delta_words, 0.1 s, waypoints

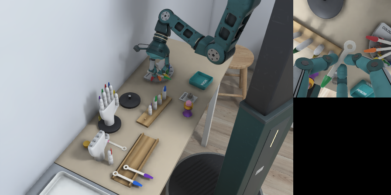R 43 862 1068, -3 100 -5, 52 6 85, 11, tips 0 -17 152, 11 6 152, -10 6 152. Base. Camera 997, 0 69 72, 100 0 0

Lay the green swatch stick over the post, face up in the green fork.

R right 13 down 5 away 55 tipnear 2 ccw 1 tipleft 1 close 4t500501500i498499499m502499499
